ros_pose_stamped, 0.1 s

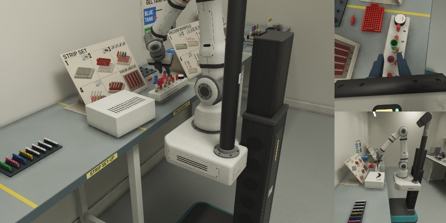R 411 -164 986, 19 -59 -79, -95 -30 0, 28. Base. Camera -444 1002 1463, 53 -73 -43, -82 -58 -2
pose: {position: {x: 0.4115, y: -0.1635, z: 0.9857}, orientation: {x: 0.762, y: -0.561, z: 0.262, w: 0.191}}
gripper: {position: 0.0276}
base: {forward: 0.0000, left: 0.0000, turn_left: 0.000}

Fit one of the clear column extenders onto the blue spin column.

pose: {position: {x: 0.4117, y: -0.1636, z: 0.9926}, orientation: {x: 0.764, y: -0.562, z: 0.257, w: 0.189}}
base: {forward: 0.0001, left: 0.0000, turn_left: 0.000}
